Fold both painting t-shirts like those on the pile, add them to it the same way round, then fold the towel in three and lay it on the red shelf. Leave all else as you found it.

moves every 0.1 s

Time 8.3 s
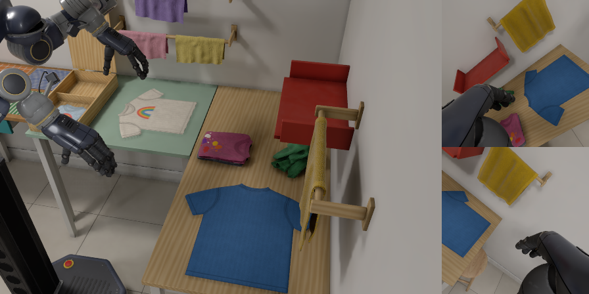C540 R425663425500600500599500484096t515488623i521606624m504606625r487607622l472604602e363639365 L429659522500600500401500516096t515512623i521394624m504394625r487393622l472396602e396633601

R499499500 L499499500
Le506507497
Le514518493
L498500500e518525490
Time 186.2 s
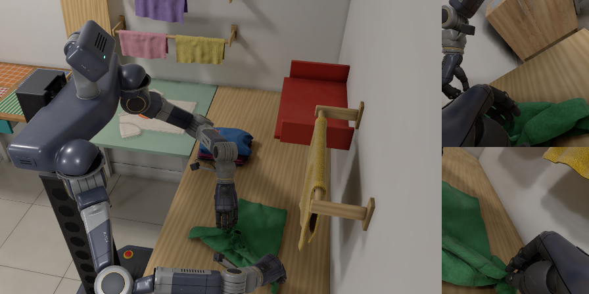C540 R541781427525594523569466564000t516543625i522555626m503551625r487547621l472549609e436733388 L502775477500600500498500600040t515481624i521425625m504426625r487425622l472423609e480748572

hold
L499499501
L498499502499501499500t500495500i500505500m500505500r500505500l500504500
L497500505497501500500t500492499i500504499m500502499l500505500
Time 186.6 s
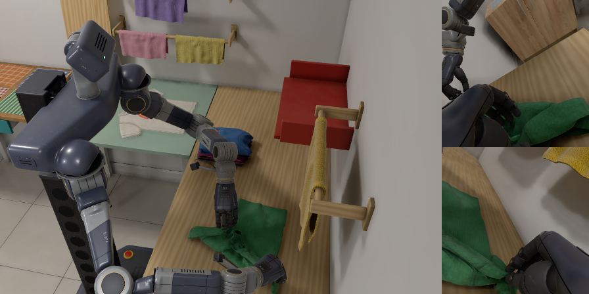C540 R541781427525594523569466564000t516543625i522555626m503551625r487547621l472549609e436733388 L502774477500600499499501600036t515478624i521428625m504428625r487427622l472425610e479748572

L496500508495501500500t500499500i500501500m500501500r500501500l500501500
L495500509494502500500t500495499i500503499m500502499r500502500l500502500
L495501509494503500500t501486497i499508499m500505499r500501500
L495503508493503501500t500501500i500499500m500499500
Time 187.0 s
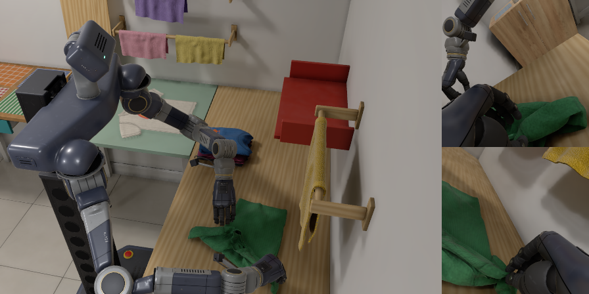C540 R541781427525594523569466564000t516543625i522555626m503551625r487547621l472549609e436733388 L500775480500600490503510599021t515468623i521434624m504431624r487430622l472428610e473752576

L495503508492503501500t501494499i500503500m500502500
L494504509492503500500t499508502i500497501m500500501e481511510
L494505508491503500500t500505501
L494506507490503501500
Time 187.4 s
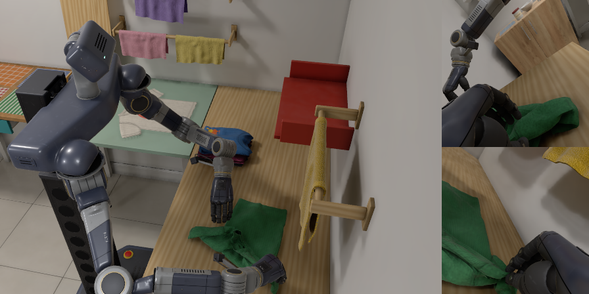C540 R541781427525594523569466564000t516543625i522555626m503551625r487547621l472549609e436733388 L498777483498597477507523597029t515474624i521431625m504431625r487430622l472428610e464758580

L494507507490504501500
L494509506490504500500
L494510504489503500500
L494511502489503501500
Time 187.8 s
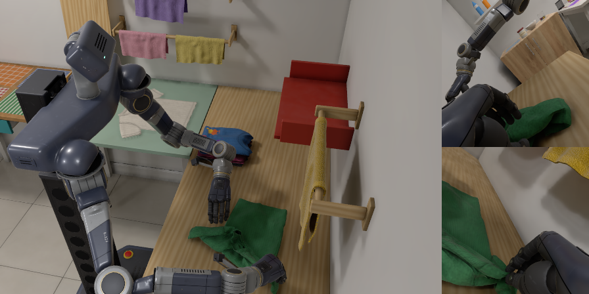C540 R541781427525594523569466564000t516543625i522555626m503551625r487547621l472549609e436733388 L496781484496592461512539591030t515476624i521431625m504431625r487430622l472428610e453764580

L495512500490503502500
L495514499490502502500
L496514498491501501500
L497511496493501501500
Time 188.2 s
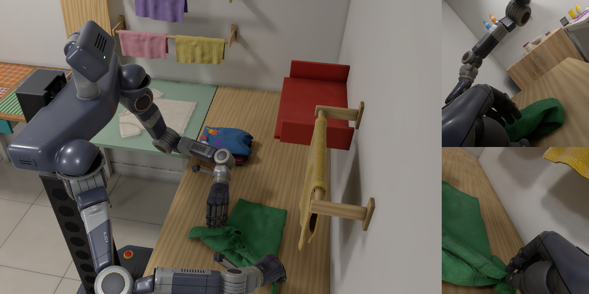C540 R541781427525594523569466564000t516543625i522555626m503551625r487547621l472549609e436733388 L494787483492585448513552584030t515476624i521431625m504431625r487430622l472428610e444768576

L497507495495501501500
L497504493497501500500
L498503492
L498502492499500500500
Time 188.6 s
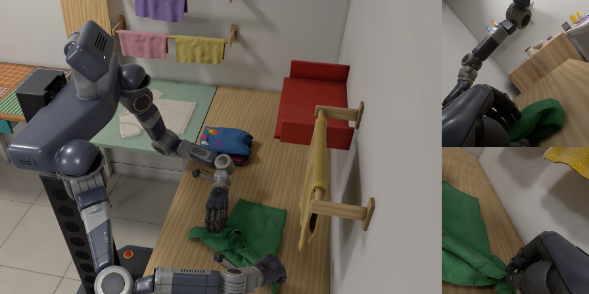C540 R541781427525594523569466564000t516543625i522555626m503551625r487547621l472549609e436733388 L493789479491583445514555582030t515476624i521431625m504431625r487430622l472428610e444769574

L498501493
hold
hold
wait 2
L499499500t500495500i500505500m500505500r500506500l500505500
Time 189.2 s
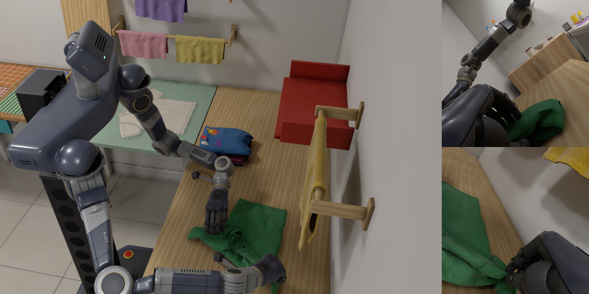C540 R541781427525594523569466564000t516543625i522555626m503551625r487547621l472549609e436733388 L493789478491583445514556582030t515476624i521431625m504431625r487430622l472428610e444769574

L499500499
Li500505500m500505500r500506500l500505500
L499499500t500496500i500505500m500505500r500506500l500506500
L499499500i500505500m500505500r500506500l500506500
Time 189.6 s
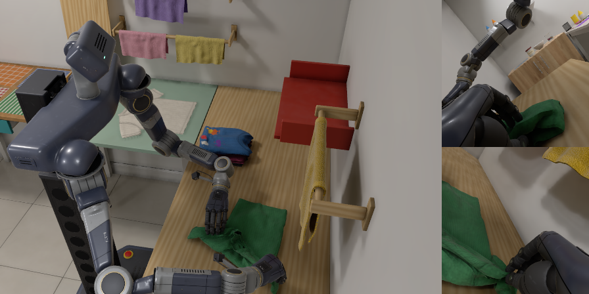C540 R541781427525594523569466564000t516543625i522555626m503551625r487547621l472549609e436733388 L493789477491583445514556582019t515470624i521437625m504437625r487437622l472434610e444769573

Lt500497500i500505500m500505500r500506500l500506500
L499500499t500496500i500505500m500505500r500506500l500506500e503498502
Li500506500m500505500r500506500l500506500e503498502
Lt500496500i500506500m500505500r500506500l500506500
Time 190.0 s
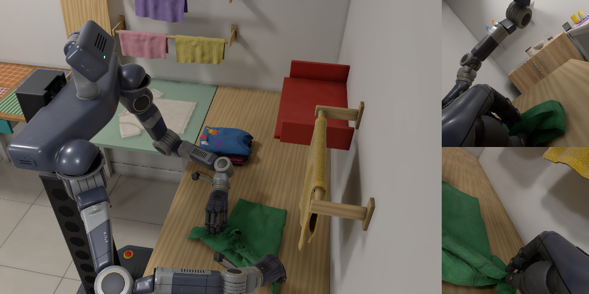C540 R541781427525594523569466564000t516543625i522555626m503551625r487547621l472549609e436733388 L493789477491583445514556582008t515466624i521443626m504444626r487445622l472442610e445769574

L498499500t500496500i500506500m500506500r500506500l500506500
Lt500496500i500506499m500506500r500506499l501506500
L499500500t500495500i500507498m500506499l501505499
Lt500494499m500505499
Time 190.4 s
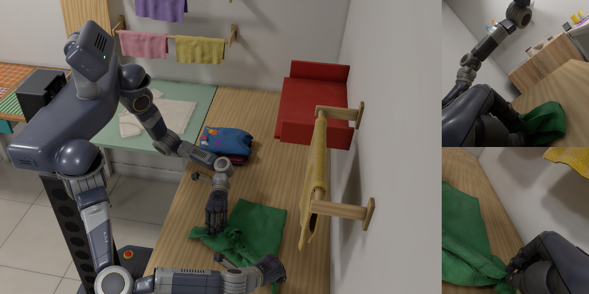C540 R541781427525594523569466564000t516543625i522555626m503551625r487547621l472549609e436733388 L493789477491583445514556582001t515465625i521449626m504449626r487452621l473450610e445769574

Lt500494499
Lt501484495i499508498m500505498
Lt503472488i498514494m501508495
Lt504463482i498520491m501511494
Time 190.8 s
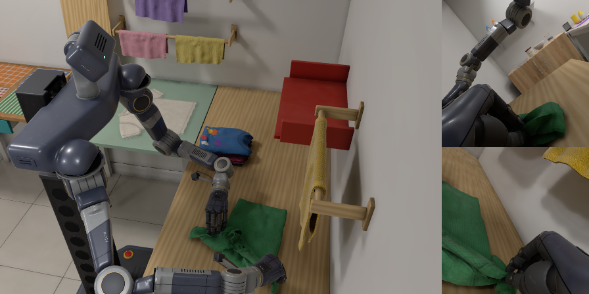C540 R541781427525594523569466564000t516543625i522555626m503551625r487547621l472549609e436733388 L493789477491583445514556582000t514464625i519450625m504451626r487453621l473451609e445769574

Li499520491
Lt506463482
hold
Lt505464482
hold
R499498500 L499498501
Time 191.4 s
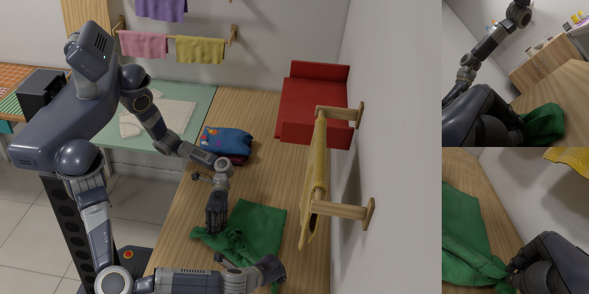C540 R541781427525594523569466564000t516543625i522555626m503551625r487547621l472549609e436733388 L493789477491583445514556582000t514462625i521450626m502452625r487453621l473451609e445769574

R499494500500499500500 L497492500502498500500
R498490500 L495485498505497500500
R497488499499498501500 L494481497506496499500
R497487499499497501500e504486495 L494479497507496499500
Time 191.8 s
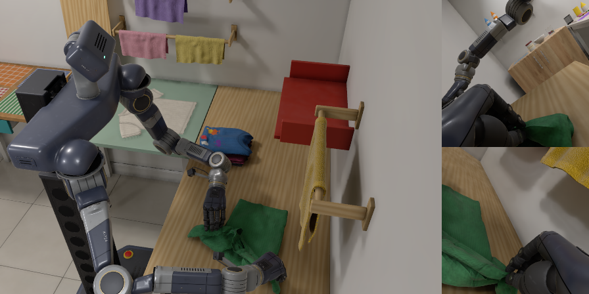C540 R540777426524594523568467565000t516543625i522555626m503551625r487547621l472549609e436731387 L491783476494587451510550586000t514462625i521450626m502452625r487453621l473451609e445768575

R498485500499497501500e505487496 L493478496508495499500m503510495
R497483499499497501500e504489497 L491476494509495499500
R496480500499497501500 L490474492507494500500e522490504
R495479500499497501500 L489472491505494501500
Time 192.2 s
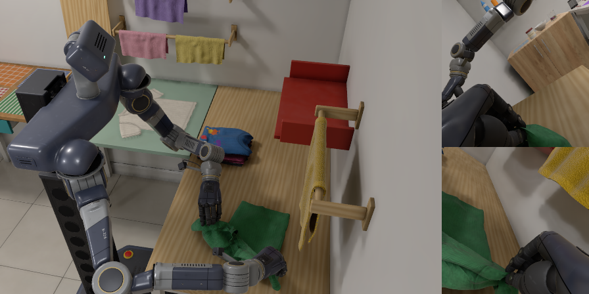C540 R539769426521595522565469569000t516543625i522555626m503551625r487547621l472549609e437725385 L488772473499592461503539592000t514462625i521450626m502452626r487453621l473451609e453765577

R495478500499497501500 L488472489504494501500
R494477500499497501500 L488472487504493500500
R494477500499497501500 L488473485504493500500
R494478500499497501500 L487475484504494501500
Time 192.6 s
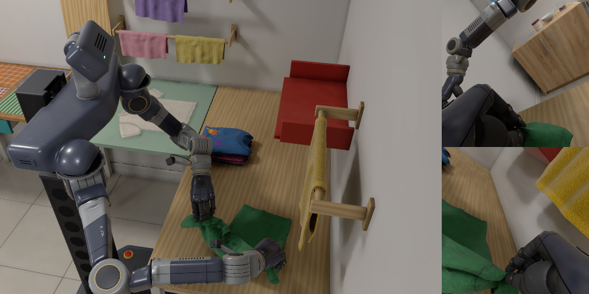C540 R537760426519596522563472573000t516543625i522555626m503551625r487547621l472549609e437720383 L483760467502595467494533594000t514462625i521450626m502452626r487453621l473451609e464761573

R494480501499497501500e501487497 L488477484504494501500
R494481501499497501500e501486497 L489479485504494500500
R494483501e502490498 L489482485503495500500
R494485501500498500500e501492498 L490485486502496500500
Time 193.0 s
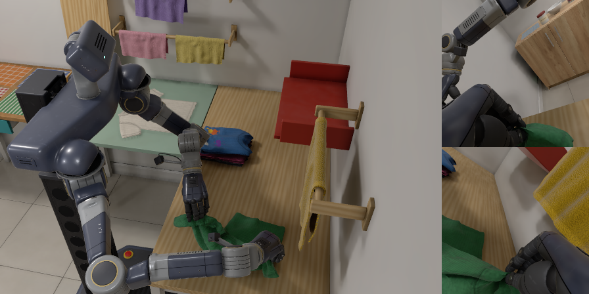C540 R534752426517596521560473575000t516543625i522555626m503551625r487547621l472549609e437715382 L478752460504596473486527595000t514462625i521450626m502452626r487453621l473451609e475754564

R495486501499498500500 L491487488502496500500
R496488502499498501500 L492488489502497500500
R497492502 L495493494501498500500
L498498499
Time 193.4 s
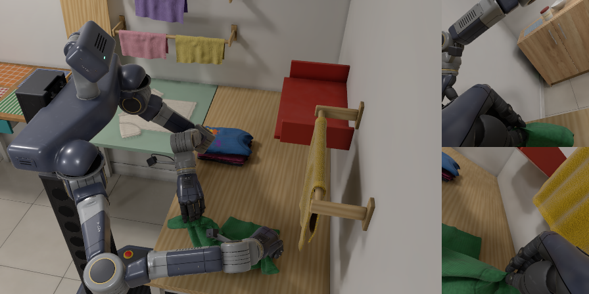C540 R533748426515597521559474577000t516543625i522555626m503551625r487547621l472549609e437712381 L476748456505597476482525595000t514462625i521450626m502452626r487453621l473451609e481750556

hold
hold
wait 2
R499500502
hold
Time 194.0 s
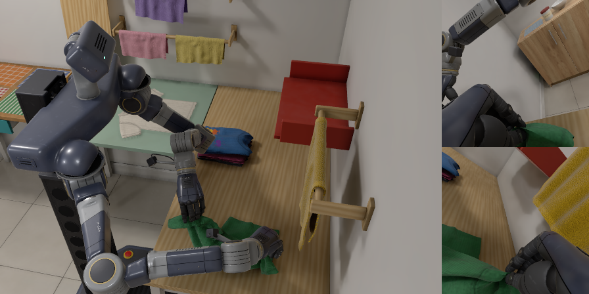C540 R533748426515597521559474577000t516543625i522555626m503551625r487547621l472549609e437712381 L476748456505597476482525595000t514462625i521450626m502452626r487453621l473451609e481750556

R499499502
hold
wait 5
R498500496 L495501495
R496502490 L491502489
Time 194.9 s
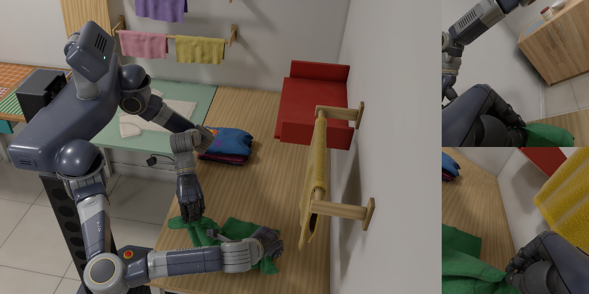C540 R533748425515597521559474577000t516543625i522555626m503551625r487547621l472549609e436712381 L475748455505597476482525595000t514462625i521450626m502452626r487453621l473451609e481750555

R496503486500499499500 L489503484501500500500
R496504484 L488504482
R496505482500499500500 L487505480
R495506482e499502500 L486507478
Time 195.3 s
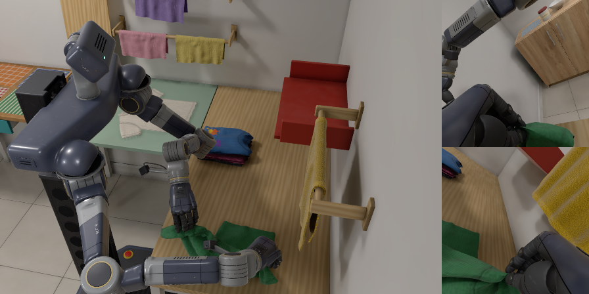C540 R531751418516596521557474577000t516543625i522555626m503551625r487547621l472549609e434715381 L470750446504597477482524595000t514462625i521450626m502452626r487453621l473451609e482749547

R495507481499498500500e499500500 L484508476
R496508480 L483509475
R496509480500499500500 L483510474499500500500
R497510481 L484510474e497498480
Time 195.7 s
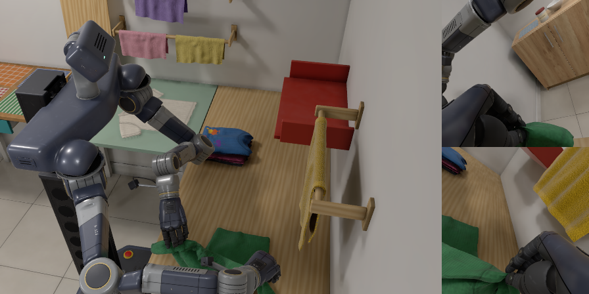C540 R530755409515596521556474579000t516543625i522555626m503551625r487547621l472549609e434716381 L463755435504597477482524595000t514462625i521450626m502452626r487453621l473451609e480748537

R498511483500500499500 L485511476498500500500e496498482
R499511485 L487511479
R500510487500500500500 L488511482498500500500
R500509489 L489509484
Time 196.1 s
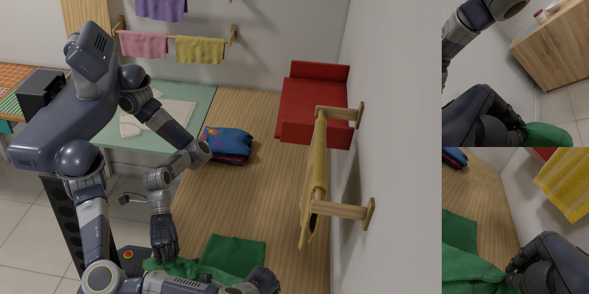C540 R529760401516596522556473579000t516543625i522555626m503551625r487547621l472549609e434718382 L457760424504597475482526595000t514462625i521450626m502452626r487453621l473451609e478748530

R500508491 L491509486
R500507493500500499500 L492507488499500499500
R500504496 L495504494
R499501500
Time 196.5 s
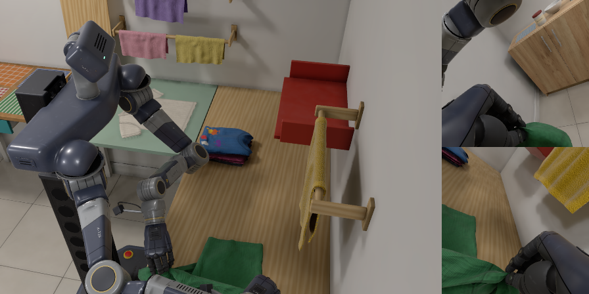C540 R530763397517596522555472579000t516543625i522555626m503551625r487547621l472549609e436720383 L454763419505596474482527595000t514462625i521450626m502452626r487453621l473451609e476748526

hold
L499499502499500500500
L499499501
hold
